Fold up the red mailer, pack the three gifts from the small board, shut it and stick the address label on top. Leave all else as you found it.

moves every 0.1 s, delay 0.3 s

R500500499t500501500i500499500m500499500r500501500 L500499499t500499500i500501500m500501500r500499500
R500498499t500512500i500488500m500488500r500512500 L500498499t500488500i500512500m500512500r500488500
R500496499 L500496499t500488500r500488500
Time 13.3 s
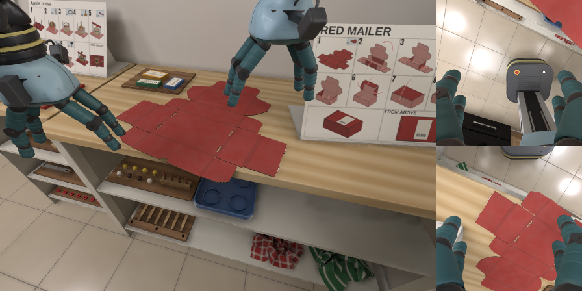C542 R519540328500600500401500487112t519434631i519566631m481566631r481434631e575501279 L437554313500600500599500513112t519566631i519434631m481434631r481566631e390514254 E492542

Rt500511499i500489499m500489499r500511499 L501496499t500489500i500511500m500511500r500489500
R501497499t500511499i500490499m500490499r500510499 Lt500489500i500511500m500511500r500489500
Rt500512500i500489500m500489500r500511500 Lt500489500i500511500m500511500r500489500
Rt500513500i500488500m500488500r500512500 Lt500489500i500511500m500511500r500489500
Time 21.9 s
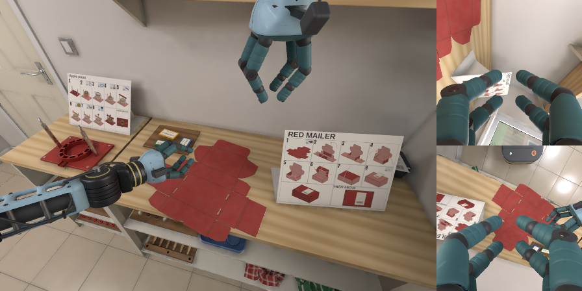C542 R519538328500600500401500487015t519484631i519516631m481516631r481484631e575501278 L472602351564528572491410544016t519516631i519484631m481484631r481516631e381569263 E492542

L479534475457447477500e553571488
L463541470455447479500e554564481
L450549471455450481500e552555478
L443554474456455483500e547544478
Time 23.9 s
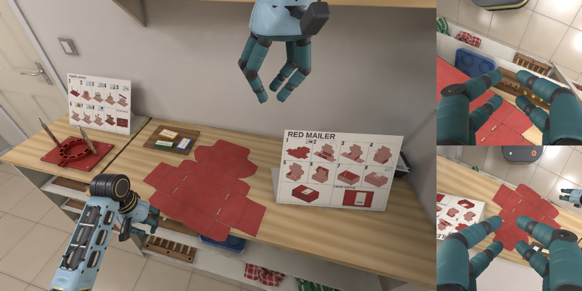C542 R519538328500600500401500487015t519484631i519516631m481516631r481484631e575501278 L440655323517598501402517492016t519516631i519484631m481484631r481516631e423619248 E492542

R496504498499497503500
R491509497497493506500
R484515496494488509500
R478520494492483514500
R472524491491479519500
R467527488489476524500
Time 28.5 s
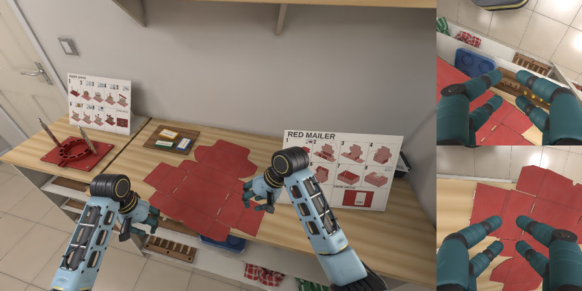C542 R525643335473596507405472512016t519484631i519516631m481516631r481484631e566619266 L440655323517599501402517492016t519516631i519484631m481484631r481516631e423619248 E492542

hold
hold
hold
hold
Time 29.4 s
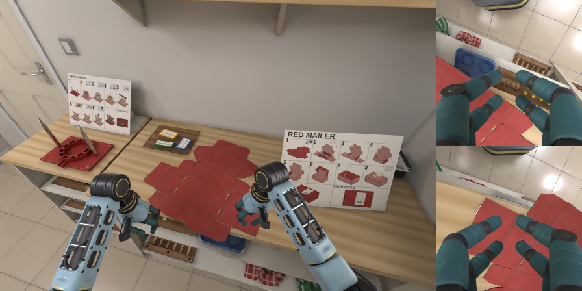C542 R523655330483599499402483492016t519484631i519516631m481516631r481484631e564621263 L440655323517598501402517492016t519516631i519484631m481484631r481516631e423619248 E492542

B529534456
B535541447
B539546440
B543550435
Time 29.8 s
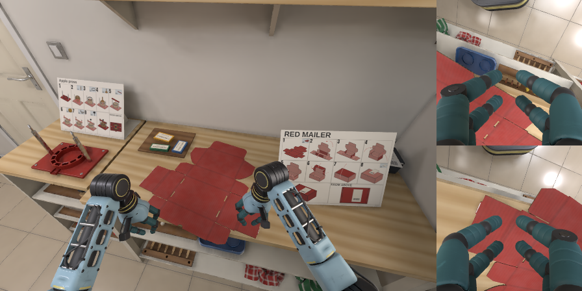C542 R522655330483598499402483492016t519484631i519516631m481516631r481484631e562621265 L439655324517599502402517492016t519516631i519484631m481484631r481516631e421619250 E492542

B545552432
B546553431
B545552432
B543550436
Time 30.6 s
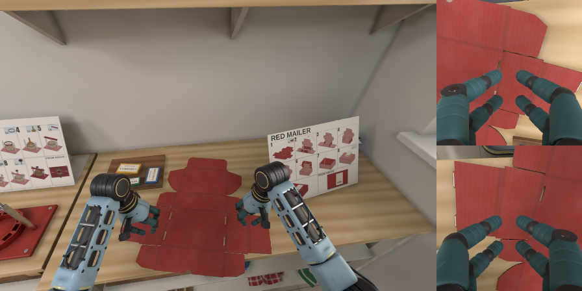C542 R523655330483599499402483492016t519484631i519516631m481516631r481484631e565621263 L440655323517598501402517492016t519516631i519484631m481484631r481516631e423619248 E492542

B514518477
B506508489
hold
hold
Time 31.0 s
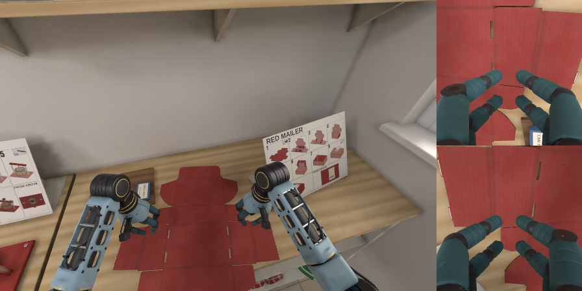C542 R523655329483599499402483492016t519484631i519516631m481516631r481484631e565621262 L440655323517598501402517492016t519516631i519484631m481484631r481516631e424619247 E492542

hold
hold
hold
hold
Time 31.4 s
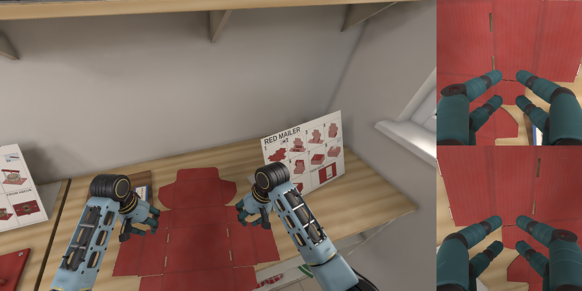C542 R523655330483599499402483492016t519484631i519516631m481516631r481484631e564621263 L440655323517599501402517492016t519516631i519484631m481484631r481516631e423619248 E492542

hold
hold
hold
hold
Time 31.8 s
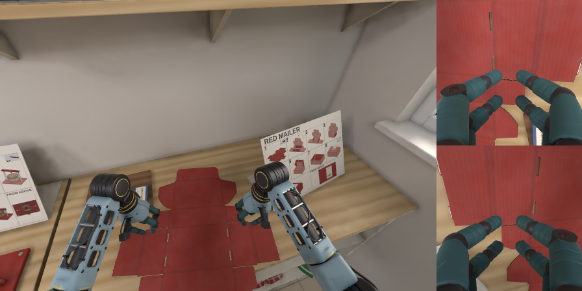C542 R523655330483599499402483492016t519484631i519516631m481516631r481484631e564621263 L440655323517598501402517492016t519516631i519484631m481484631r481516631e423619248 E492542

hold
E513511
E535529
E555546
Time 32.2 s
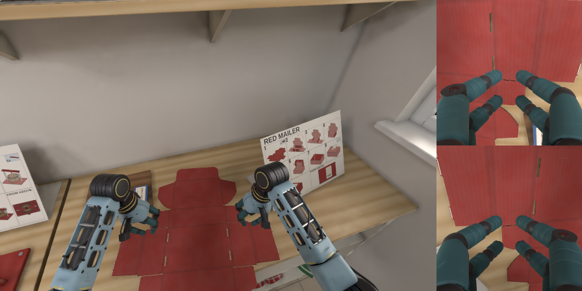C542 R523655330483599499402483492016t519484631i519516631m481516631r481484631e564621263 L440655323517598501402517492016t519516631i519484631m481484631r481516631e423619248 E492542

E557548
hold
hold
hold
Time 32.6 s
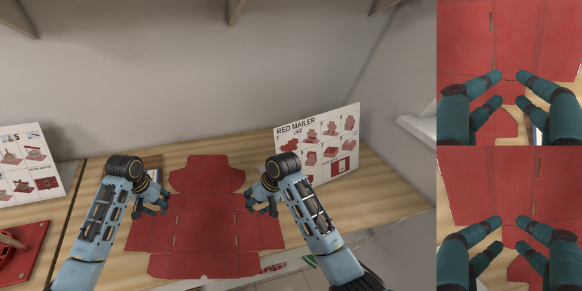C547 R533653327483599501401483502016t519484631i519516631m481516631r481484631e567619257 L450653329517598500402517502016t519516631i519484631m481484631r481516631e425618257 E498547

hold
hold
hold
hold
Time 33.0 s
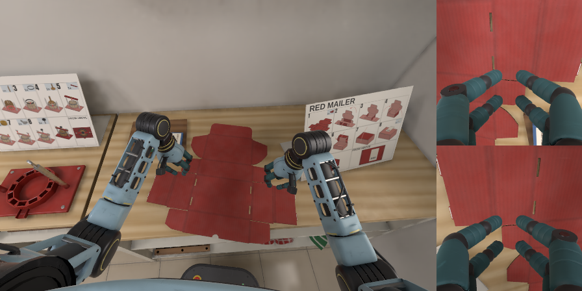C554 R545651323483599503403483515016t519484631i519516631m481516631r481484631e570617249 L463651336517598497403517515016t519516631i519484631m481484631r481516631e429616267 E506554

R503518511501500507500 L497515515499500494500
R505536524502500513500 L493531531498500487500
R507550533503500518500 L491544543497500482500
R507553534503500519500 L490547546498500481500
R506543525503501514500 L493539534499500486500
R504530514 L495527519501500491500
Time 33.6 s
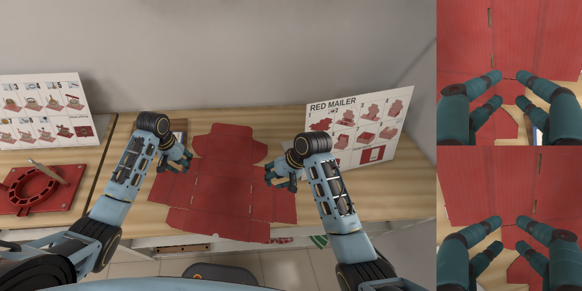C554 R546655326478598503404478515016t519484631i519516631m481516631r481484631e570617250 L463655340521598496404522515016t519516631i519484631m481484631r481516631e429615270 E506554

R502519505502501504500 L497518507
R500517500 L499514502
Rt500493503r500497501
R497515501t499490504r500494502
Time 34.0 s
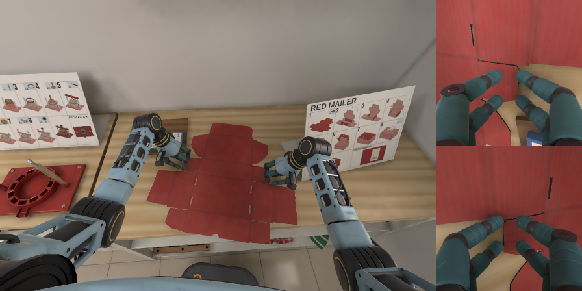C554 R548669334463593505409462515012t519488629i519516631m481516631r481485631e569615254 L461667351537592492409538515016t519516631i519484631m481484631r481516631e431610278 E506554

R496514501500500500500t499487506r500492503 Lt500503501
Rt499485507r500490504 Lt500504502r500504502
Rt499482507r500489504 Lt500505502r500505502
Rt499480508r500488505 Lt500506502
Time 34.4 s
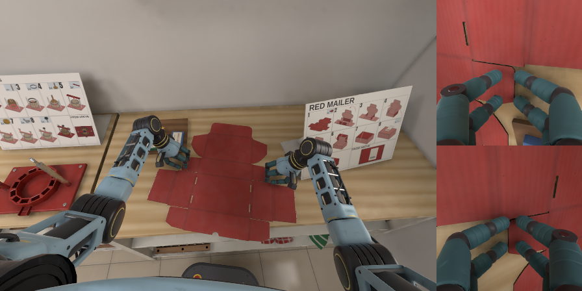C554 R549670337462592506409461515007t519493627i519516631m481516631r481490628e570615258 L461670353539592494409539515013t519513630i519484631m481484631r481513630e431610282 E506554

R496511501t499478508r500487505 Lt500507503r500506503
R496501501t499477508r500486505 L500504501r500507503
R497493501t499476508r500485505 L499501500t500508503
R499493505t499475507r500486504 L499500500t500509503r500508503
R502497509t499477505
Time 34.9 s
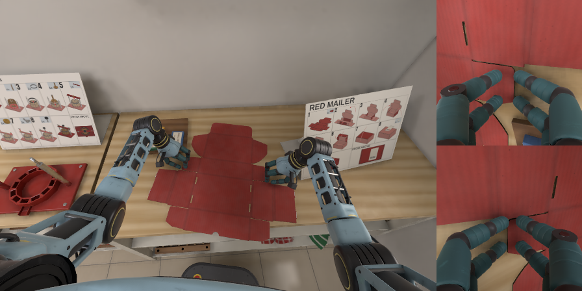C554 R549670337462592506409461514008t519491628i519516631m481516631r481488630e570615258 L461669354538592494409539515013t519513630i519484631m481484631r481513630e431610283 E506554

R503503508t499481503 Lt499509503r500509503
R502508505t499484501r500505498 Lt499509502r500508502
R501510502t499487501r500509497
Rt499488501
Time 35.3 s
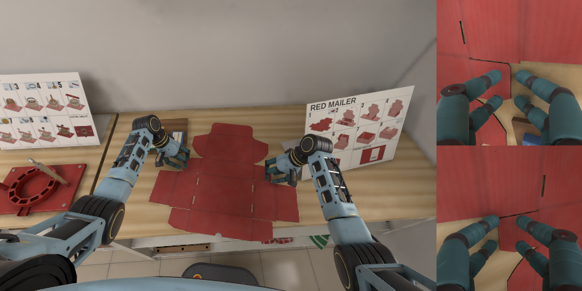C554 R548667337462592506409461515020t519480634i519516631m481516631r481475634e570614257 L461669352539592494409539515015t519515631i519484631m481484631r481515631e431610280 E506554

Rr500505499 Lt500506501r500506501
Rt499488502
Lt501505501r500505500
Rt498488503
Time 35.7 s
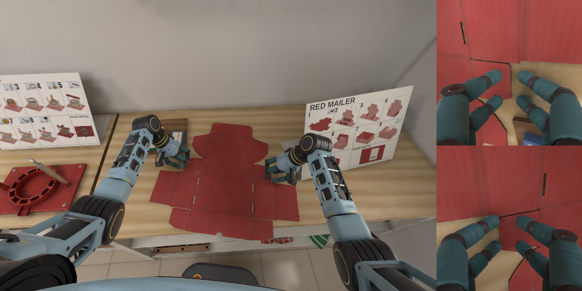C554 R548668338462592505409461515019t519481632i519516631m481516631r481482631e570614259 L461668353539592494409539515018t518517632i519484631m481484631r481517632e431610281 E506554

R499506501t498489503 Lr500504501
R499503501 L499500500t500504501r500503501
R499499501 L499496500
R499496502t498490502 L500493500r500502501
R500493502t498492502 L501490499t500502501
R504494503501498501500t499494501 L504491498500498500500t500498500r500497500
R507496504501497501500t500498501 L506494496500497500500t500496499r500496499
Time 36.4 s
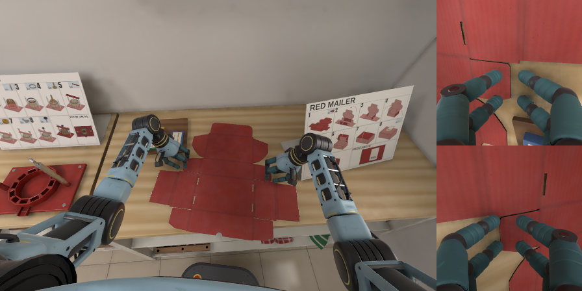C554 R548667338462592505409462515019t519481632i519516631m481516631r481484631e570614259 L460668352539592494409539515019t519519632i519484631m481484631r481519632e430610280 E506554

R507500504t501503499 L506500496t500496499
R504505502t501508498 L504506497
R502509501t501509498 L501510498
R500510499 L500511499
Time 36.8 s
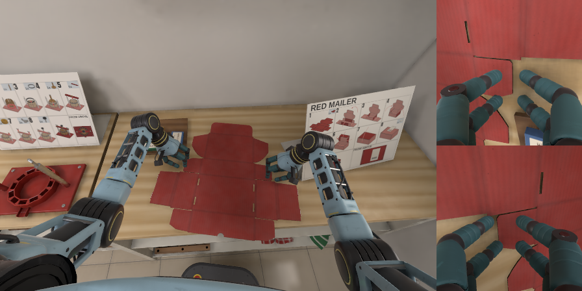C554 R549666338461592505409461514026t517474634i519516631m481516631r481484631e570613258 L461666351539592494409539514019t519519632i519484631m481484631r481518632e430611278 E506554

R500508499
Rt500501499
L500502499
hold
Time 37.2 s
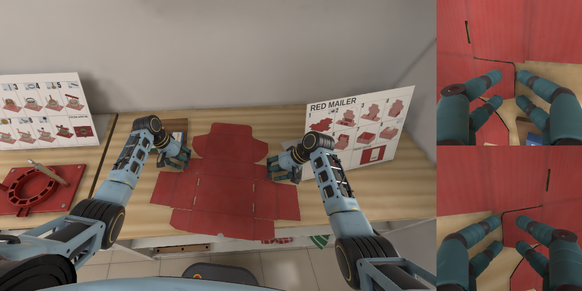C554 R550668339461592505409460512017t518483632i519516631m481516631r481484631e571613259 L462668351539592495409539512017t519517631i519484631m481484631r481517631e431611278 E506554

hold
R496501500 L503502498
R493501501500499500500 L505502498
R490501502t500498501r500498501 L507502497500499500500
R490501503500498500500r500497501 L508501497
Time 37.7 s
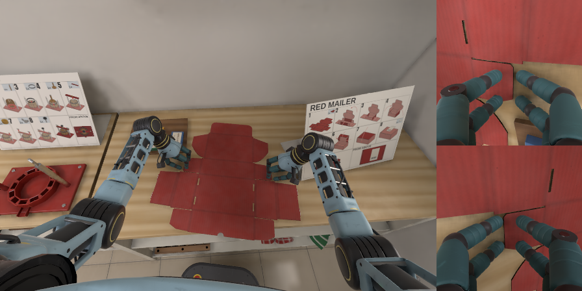C554 R550669339461592505409461512015t518485630i519516631m481516631r481485631e571613260 L462669351539592495409539512015t519515631i519484631m481484631r481516631e431611278 E506554

R492501502500499500500 L509501497
R494501501 L509502497
R496496500t501499501 L508502497
R496490500 L507501498t500501500
